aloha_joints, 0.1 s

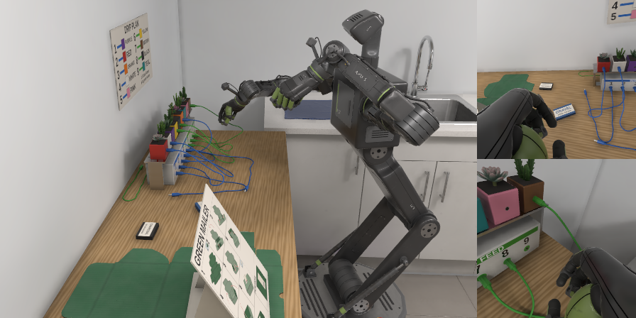R joints 60 54 -58 113 33 -106 130, 526 -326 84, 42 12 -90, 19 -98 -4, 9, tips 17 30 106, 18 64 108, 7 43 74, -10 40 66, -21 39 59. L joints 135 75 -91 123 97 -83 76, 392 247 337, 11 -41 -90, -96 -27 0, 9, tips 17 -30 107, 18 -64 108, 6 -43 74, -10 -40 66, -21 -39 60. Torso joints 433. Base. Camera 729 1534 764, -14 -90 -41, -99 15 -1
[2.351, 1.303, -1.585, 2.155, 1.698, -1.451, 1.332, 0.09, 0.017, -0.030, 0.107, 0.018, -0.064, 0.108, 0.006, -0.043, 0.074, -0.010, -0.040, 0.066, -0.021, -0.039, 0.060, 1.046, 0.939, -1.020, 1.967, 0.577, -1.848, 2.270, 0.09, 0.017, 0.030, 0.106, 0.018, 0.064, 0.108, 0.007, 0.043, 0.074, -0.010, 0.040, 0.066, -0.021, 0.039, 0.059, 0.433, 0.000, 0.000, 0.000]

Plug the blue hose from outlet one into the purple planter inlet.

[2.350, 1.302, -1.586, 2.155, 1.696, -1.451, 1.332, 0.09, 0.017, -0.030, 0.107, 0.018, -0.064, 0.108, 0.006, -0.043, 0.074, -0.010, -0.040, 0.066, -0.021, -0.039, 0.060, 1.069, 1.062, -1.004, 2.190, 0.657, -1.828, 2.178, 0.09, 0.017, 0.030, 0.106, 0.017, 0.064, 0.108, 0.006, 0.043, 0.074, -0.010, 0.040, 0.066, -0.022, 0.039, 0.060, 0.433, 0.000, 0.000, 0.000]
